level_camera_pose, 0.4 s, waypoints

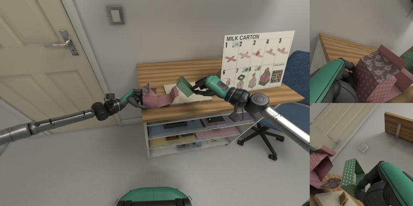R 178 342 390, -53 68 51, -50 -73 46, 0, tips 16 41 124, 19 52 126, 6 45 62, -10 43 56, -22 42 51. L -40 420 397, 91 40 5, -2 16 -99, 45, tips 15 -7 124, 15 -91 126, 7 -43 70, -10 -41 62, -21 -40 56. Base. Head -2 41. Camera 450, 0 74 67, 100 0 0
R545585348447568551450427546000t500500500i500500500m500500500r500500500l500500500 L490605349591540505498516401045t500500500i500500500m500500500r500500500l500500500 B500500500 E500500

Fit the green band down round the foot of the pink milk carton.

R539591347448566554454425548000t505514495i500486494m500499501 L490605349591540505498516401044t500499500m500500501 E499500
